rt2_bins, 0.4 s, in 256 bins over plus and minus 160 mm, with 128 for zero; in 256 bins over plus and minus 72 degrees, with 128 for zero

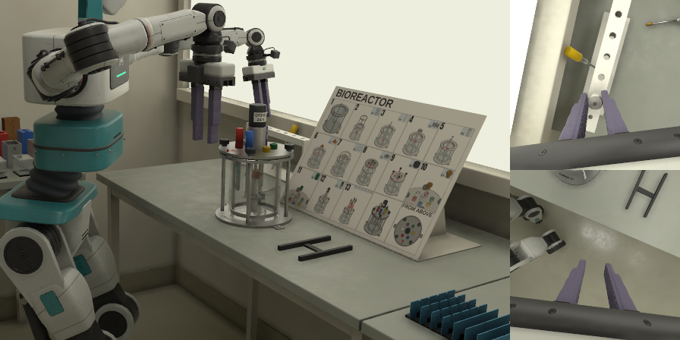R 400 -270 280, 0 0 -100, 78 -62 0, 36. L 498 611 188, 18 -11 -98, -50 -86 0, 26. Base. Camera 585 -1874 607, -4 97 -24, 100 5 4

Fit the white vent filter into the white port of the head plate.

0 128 128 128 128 128 128 183 127 118 163 128 128 128 255 128 128 128
